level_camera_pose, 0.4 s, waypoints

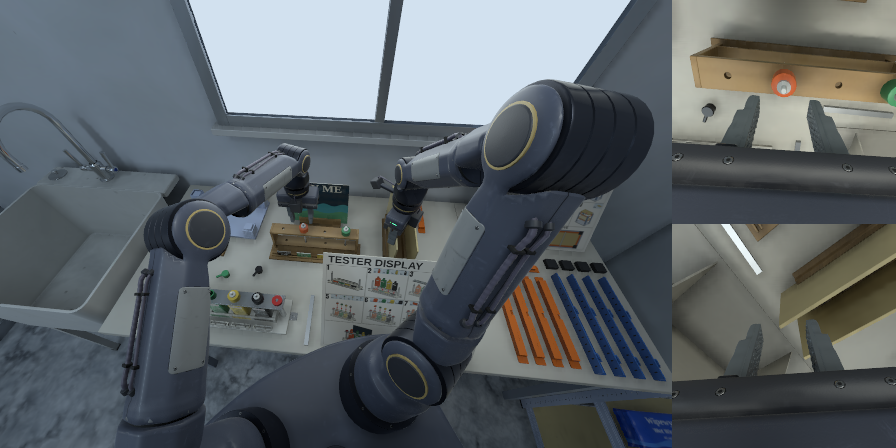R 168 586 418, 0 100 0, 57 0 82, 42. L -107 623 505, 0 100 -1, 100 0 -9, 46. Base. Head -25 52. Camera 798, 0 79 61, 100 0 0
R542647354500600500557500582042 L473656376500600499600500491046 B500500500 E500500

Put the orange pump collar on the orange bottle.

R541647354500600500558500582042 L473669377500600500600500491046 E501500
